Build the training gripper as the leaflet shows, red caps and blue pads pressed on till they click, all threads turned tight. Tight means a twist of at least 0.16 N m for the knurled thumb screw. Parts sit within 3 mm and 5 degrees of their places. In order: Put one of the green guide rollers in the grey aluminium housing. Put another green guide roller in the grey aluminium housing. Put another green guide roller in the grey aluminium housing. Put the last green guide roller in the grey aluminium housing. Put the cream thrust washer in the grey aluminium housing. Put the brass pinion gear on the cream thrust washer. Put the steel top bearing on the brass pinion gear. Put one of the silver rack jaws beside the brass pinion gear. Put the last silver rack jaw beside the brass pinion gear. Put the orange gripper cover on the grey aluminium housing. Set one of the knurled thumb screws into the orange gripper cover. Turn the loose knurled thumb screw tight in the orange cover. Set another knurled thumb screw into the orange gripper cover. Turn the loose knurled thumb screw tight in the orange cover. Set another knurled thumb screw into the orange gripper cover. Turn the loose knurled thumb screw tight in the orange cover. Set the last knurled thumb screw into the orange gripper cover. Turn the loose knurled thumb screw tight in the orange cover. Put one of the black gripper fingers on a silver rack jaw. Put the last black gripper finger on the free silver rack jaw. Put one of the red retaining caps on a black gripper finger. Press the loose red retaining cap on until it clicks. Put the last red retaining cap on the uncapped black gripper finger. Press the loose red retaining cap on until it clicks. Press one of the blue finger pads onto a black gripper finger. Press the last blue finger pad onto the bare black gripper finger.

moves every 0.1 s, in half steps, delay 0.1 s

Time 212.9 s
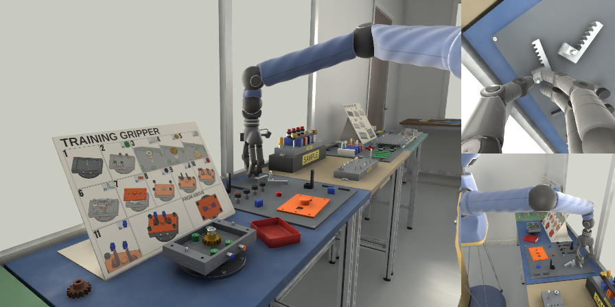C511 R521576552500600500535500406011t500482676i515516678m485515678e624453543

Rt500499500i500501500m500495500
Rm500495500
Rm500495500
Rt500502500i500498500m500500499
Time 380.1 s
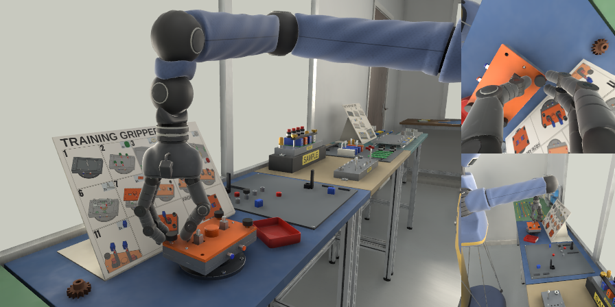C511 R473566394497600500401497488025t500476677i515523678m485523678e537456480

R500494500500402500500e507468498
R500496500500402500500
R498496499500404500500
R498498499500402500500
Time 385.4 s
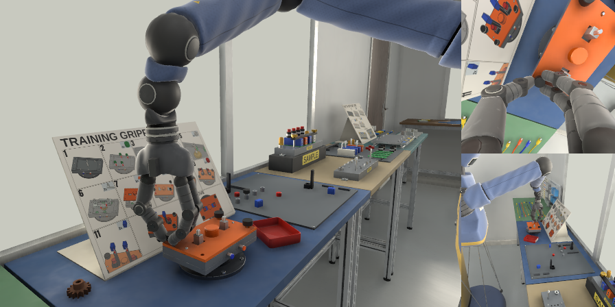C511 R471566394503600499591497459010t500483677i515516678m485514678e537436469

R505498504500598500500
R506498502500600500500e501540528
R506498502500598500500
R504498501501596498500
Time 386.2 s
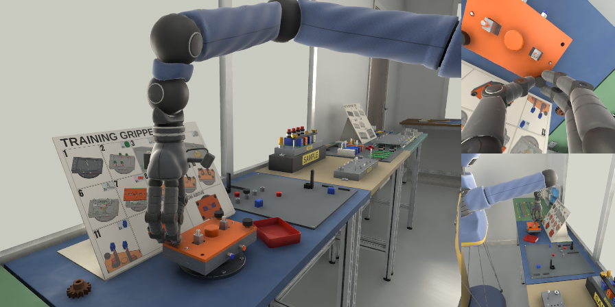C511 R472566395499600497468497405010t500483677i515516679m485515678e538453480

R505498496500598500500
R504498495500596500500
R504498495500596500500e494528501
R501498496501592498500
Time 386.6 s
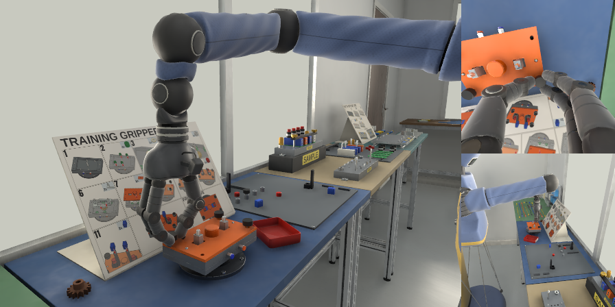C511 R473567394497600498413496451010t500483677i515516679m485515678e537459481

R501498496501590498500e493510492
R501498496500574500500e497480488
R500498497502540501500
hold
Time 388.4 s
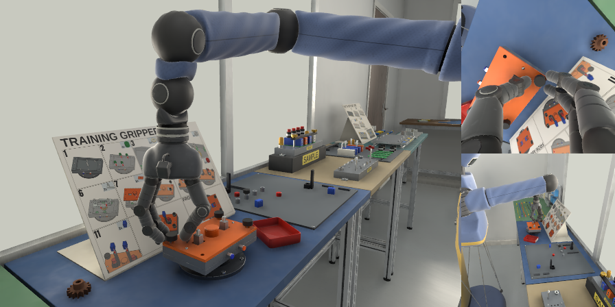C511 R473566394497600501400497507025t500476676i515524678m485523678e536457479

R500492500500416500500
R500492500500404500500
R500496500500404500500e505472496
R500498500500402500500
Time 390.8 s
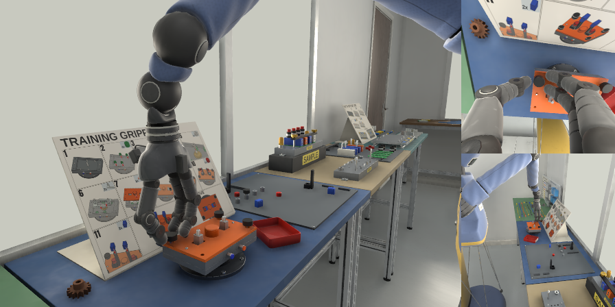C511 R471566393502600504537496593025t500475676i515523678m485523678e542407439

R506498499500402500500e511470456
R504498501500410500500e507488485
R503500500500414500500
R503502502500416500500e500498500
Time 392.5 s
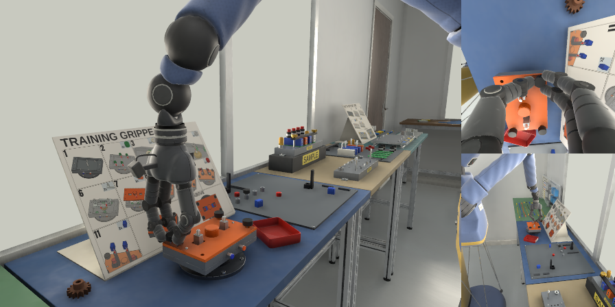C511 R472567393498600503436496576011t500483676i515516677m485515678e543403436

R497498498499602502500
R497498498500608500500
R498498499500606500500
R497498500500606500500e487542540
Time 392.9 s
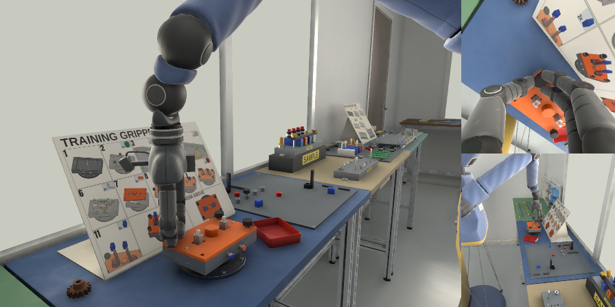C511 R472567393501600503508497600010t500482676i515516678m485514678e540412446

R497498500500608500500
R497498500502608501500
R498498503502608501500
R499498502500606500500
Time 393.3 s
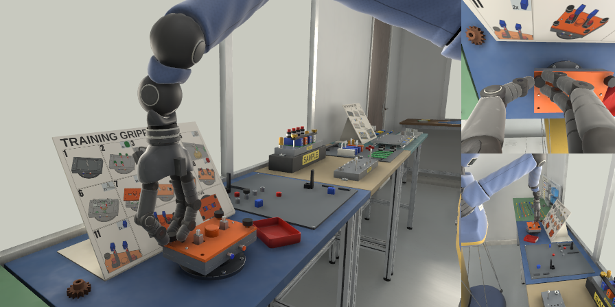C511 R471567393503600502577497563010t500482676i515515678m485514678e538421456

R499498504500604500500e492546539
R499498504500602500500
R500498503500602500500
R502498504500600500500e497546536
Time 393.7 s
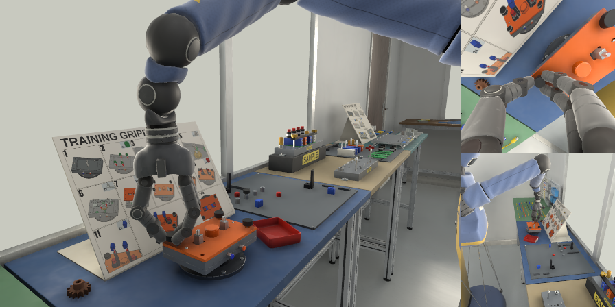C511 R471567394503600499599497490010t500482676i515515678m485514678e537432465

R502498504501600498500
R503498502501602498500
R503498502500600500500e500542533
R505498504500598500500
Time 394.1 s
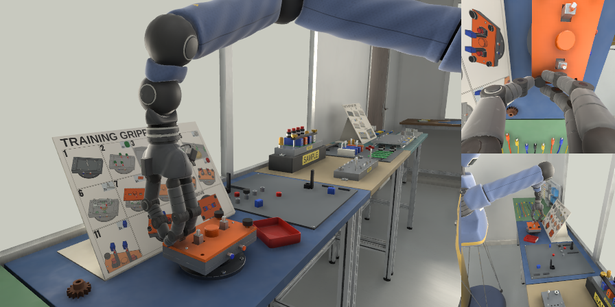C511 R471567394503600497566496425010t500483676i515516678m485515678e537441472

R506498502500598500500
R504498501500598500500
R506498499500596500500e501534521
R506498499501596498500
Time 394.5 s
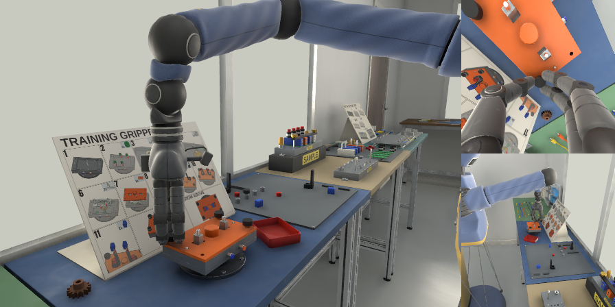C511 R472567395500600496499496400010t500483676i515516678m485515678e538449478

R504498498501598498500
R505498496500598500500e497532510
R505498496502596501500
R504498495500598500500
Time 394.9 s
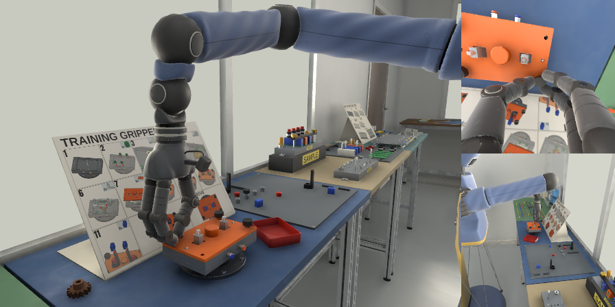C511 R472567395498600498432497426010t500483676i515516678m485515678e537455481

R504498495500598500500
R502498497500594500500e494524498
R501498496501588498500e493510492
R501498496501578498500e495482486
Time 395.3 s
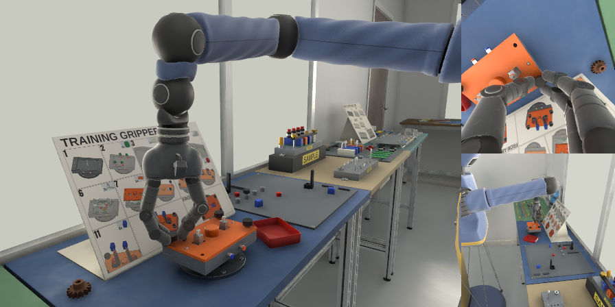C511 R473567394497600499401497488010t500483676i515516678m485515678e536461481

R500498497500546500500e499476489
hold
R500496500500502500500
hold
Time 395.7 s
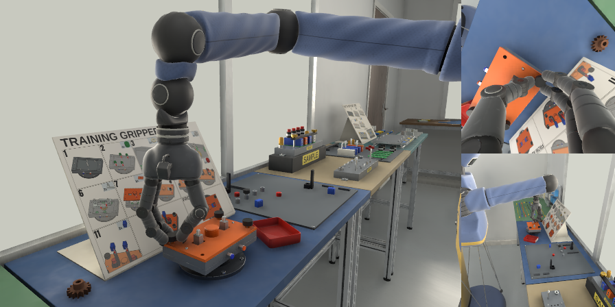C511 R473567394497600500400497509010t500483676i515516678m485515678e536457479

hold
Rt500509496i500493497m500492497
Rt500503499i500498499m500498499
Rt500499500i500501500m500501500
R501498498t500498500i500502500m500503500
Rt500497500i500504500m500503500
Rt500496500i500505500m500505500
Rt500495500i500506500m500507500
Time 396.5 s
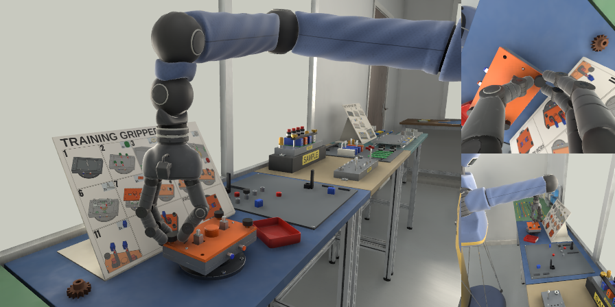C511 R473567394497600500400497509016t500480676i515519678m485517678e536457479

Rt500497500i500505500m500505500
Ri500502500
hold
R500496497502490501500i500499500
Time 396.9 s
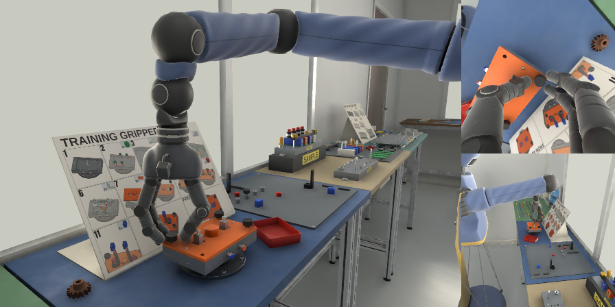C511 R473567394497600500400497509025t500476677i515524678m485523678e536457479

R501494498502456501500
R501494498500420500500e507474501
R500494500500404500500
R500494500500402500500
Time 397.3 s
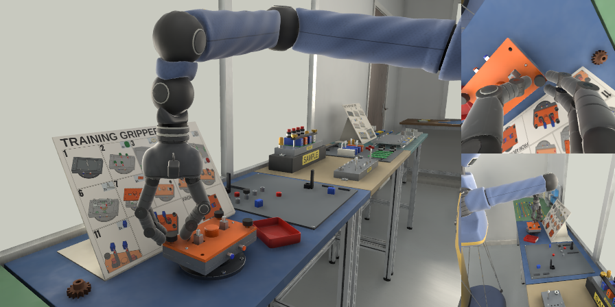C511 R473566394497600499405497468025t500476677i515523678m485523678e537452479

R500496500500404500500e505474496
R497498500500404500500
R497496500500404500500
R498498499500402500500e501470483
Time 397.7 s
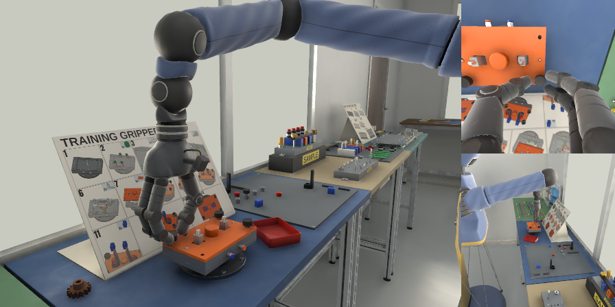C511 R472566395498600497450497413025t500476677i515523678m485523678e538446478

R498498499500402500500
R497496498500404500500
R497496498500404500500e499462472
R498498496500402500500
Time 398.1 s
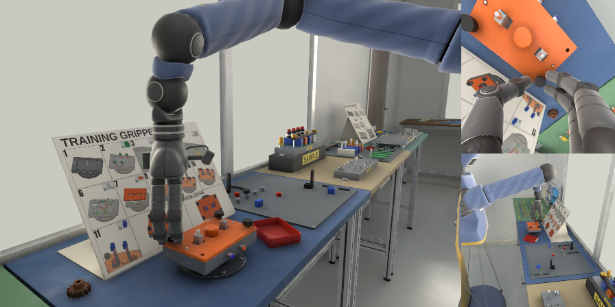C511 R472566395501600497521496402025t500476677i515523678m485523678e539438473

R499498494502404501500
R498498496502402501500
R498498496500400500500e499460462
R499498494500400500500
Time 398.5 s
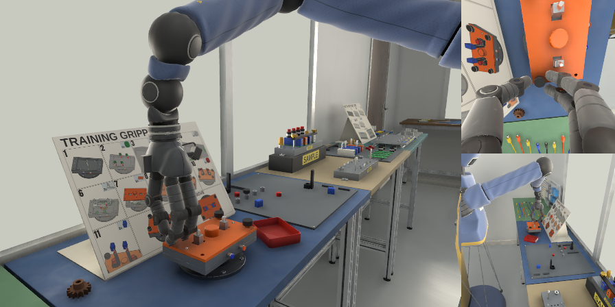C511 R471566394503600498581497442025t500476677i515523678m485523678e538429465

R501496496500398500500
R502496494500396500500e503460454
R502498494500396500500
R502498494500394500500e504458450
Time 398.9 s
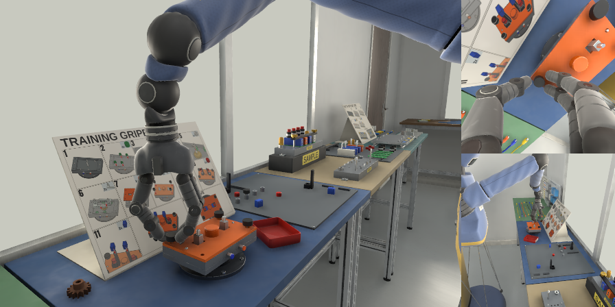C511 R471566394504600501599496515025t500476677i515523678m485523678e539419454

R501496496500394500500
R502496497499394502500
R504498498499392502500e511460450
R505498496500394500500
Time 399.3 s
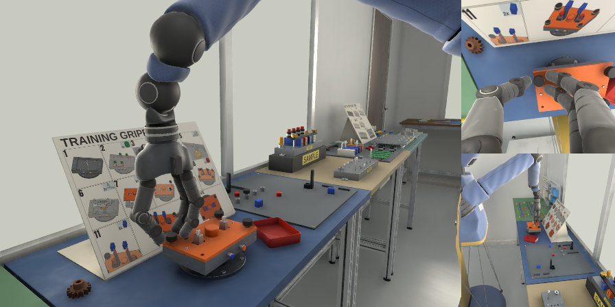C511 R471566393502600503558496581025t500476677i515523678m485523678e541410443

R505496496500394500500
R504498498500400500500
R504500501500408500500
R504502501500414500500e502496497
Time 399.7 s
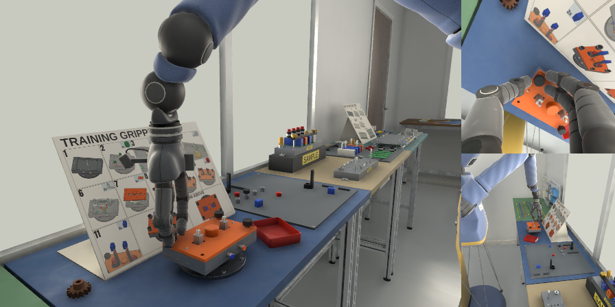C511 R472566393500600504485496599025t500476677i515523678m485523678e543403433

R503500500500416500500
R502502501500416500500t500502500i500499500m500498500e501502508
R503500500500440500500t500505500i500496500m500495500e497508520
Rm500495500
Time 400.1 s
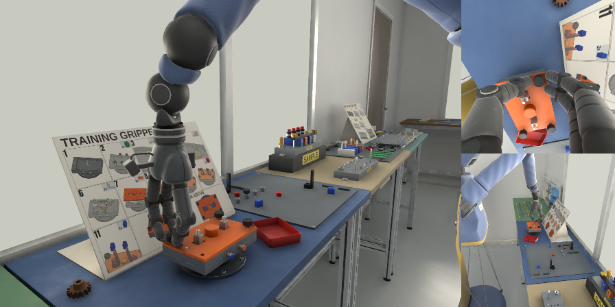C511 R472566393498600503430496572024t500477677i515523678m485522678e544402434

R503498500500496500500t500505500i500496500m500495500
Rt500505500i500495500m500494500
Rt500499500m500495500
Rt500499500i500499500m500494500
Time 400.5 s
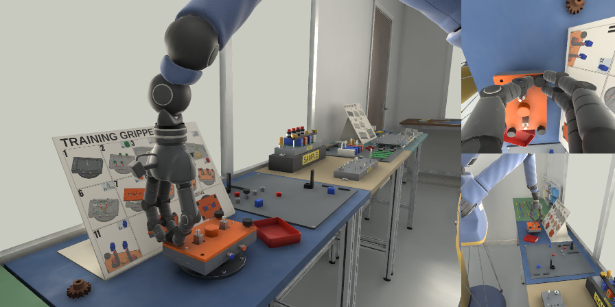C511 R472566393498600503427496568014t500481677i515518678m485517679e544402435

Rt500506498i500496499m500496498
Rt500515494i500491496m500491496
Rt500517493i500490496m500491495
R501498498500502500500i500490496m500490496
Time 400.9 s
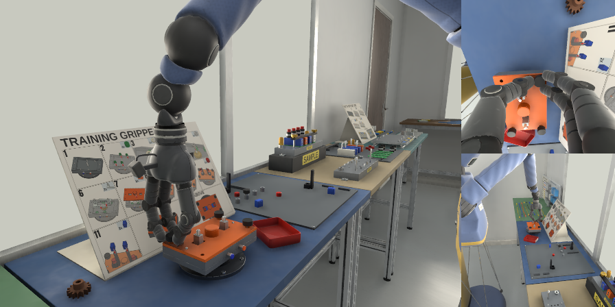C511 R472567393498600503427496568011t500483676i515517678m485514678e544403435

R500498497500532500500t500515494i500490496
R500496497500576500500t500515494i500489496
R497496498500600500500t500517493i500488495m500489495
R496498499500606500500t500518492i500486495m500487495
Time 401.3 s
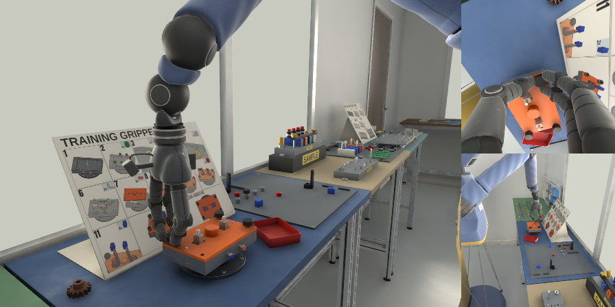C511 R472567393499600503466497594010t500483676i515516678m485514678e542407441

R497498500500608500500t500520491i500485494m500486494e485542542
R497496500502610501500m500487495
R497496500502610501500i500486495
R496496502500608500500
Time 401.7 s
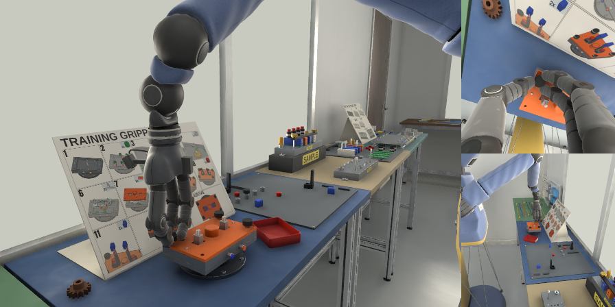C511 R472567393502600503544496589009t500483676i515516677m485513678e539416450

R498498503500608500500e490548545
R499498504500606500500
R499496504502604501500
R499496504500604500500
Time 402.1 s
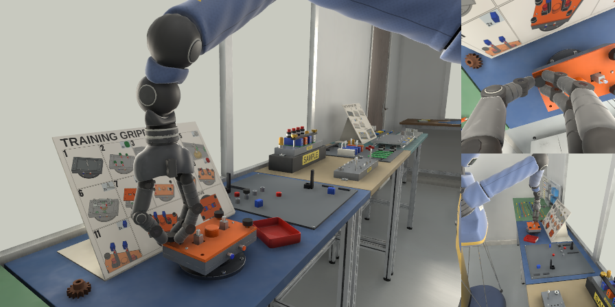C511 R471567393503600501595497531009t500483676i515516678m485514678e538427460

R502496504500602500500e496546538
R502498504501602498500
R502496504501602498500
R505496504500600500500e501544538
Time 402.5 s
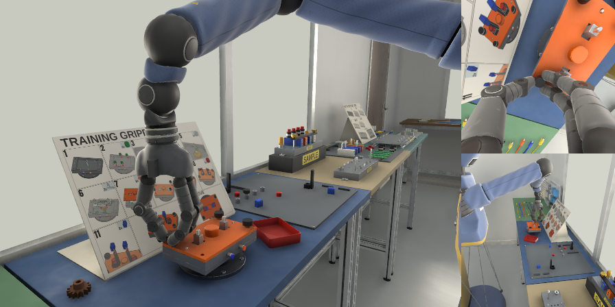C511 R471567394504600498590496456009t500483676i515516678m485514678e537437469

R505496504500600500500
R506496502500598500500
R506496502500598500500e500538526
R507496501500598500500
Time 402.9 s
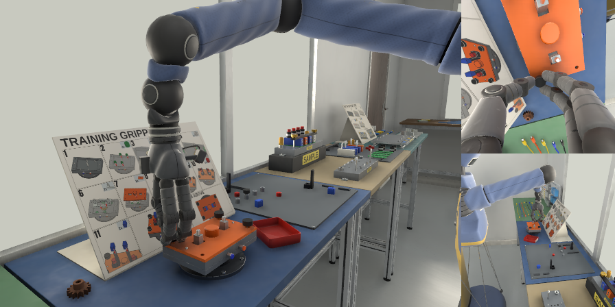C511 R471567395501600496536496407009t500484676i515516678m485514678e537445476

R506496499501598498500
R506496499501598498500e499536517
R507496498502596501500
R505498496502596501500
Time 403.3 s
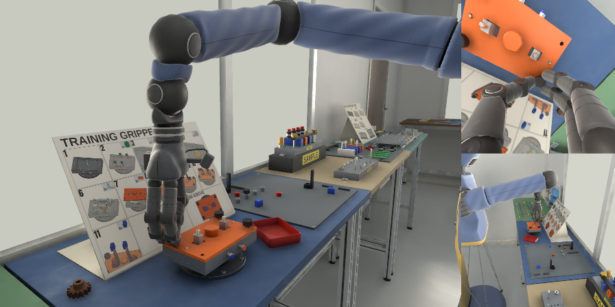C511 R472567395499600497465497407009t500484676i515516678m485514678e538453480

R505496496500594500500e495530504
R504496495500582500500
R502496497500548500500t500518492i500485494m500485494
hold
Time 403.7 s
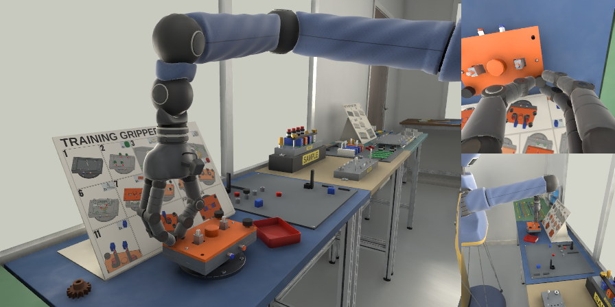C511 R473567395497600498421496439009t500484676i515516678m485515678e537458481

hold
R500498497501516498500e499482492
R500498497500528500500e500470487
R500496497500520500500
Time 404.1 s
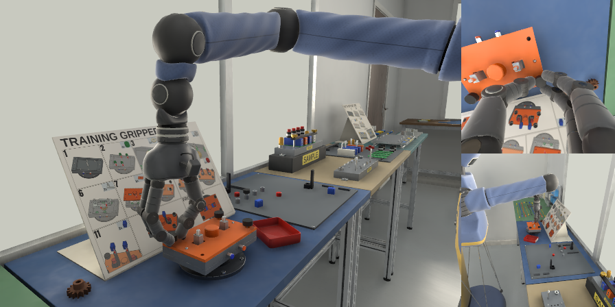C511 R473567394497600498415497447009t500484676i515515678m485515678e537454480

R500496500500508500500
Rm500483492
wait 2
Rt500509496i500494497m500491497
R498496499t500499500i500499500m500500501
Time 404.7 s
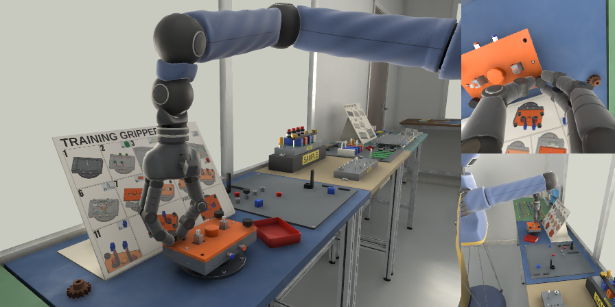C511 R473567394497600498414497449009t500484676i515515678m485516678e537454480

Rt500498500i500502500m500501500
Rt500498500i500503500m500502500
R500498500t500497500i500504500m500504500
Rt500495500i500506500m500507500
